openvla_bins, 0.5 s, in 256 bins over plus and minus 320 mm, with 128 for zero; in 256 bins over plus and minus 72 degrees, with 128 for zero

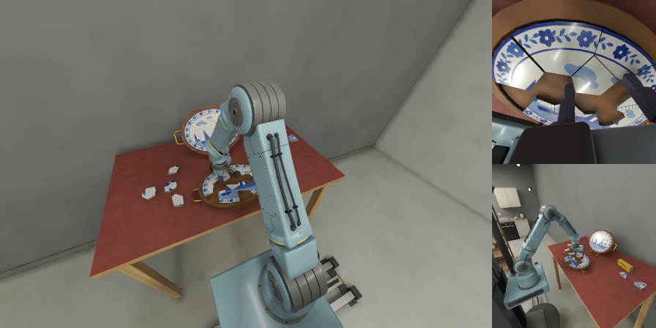R -114 71 773, 0 72 70, 33 -66 68, 66. Base. Camera 626, 0 -72 -69

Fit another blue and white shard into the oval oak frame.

125 125 124 128 124 124 233 128 128 128
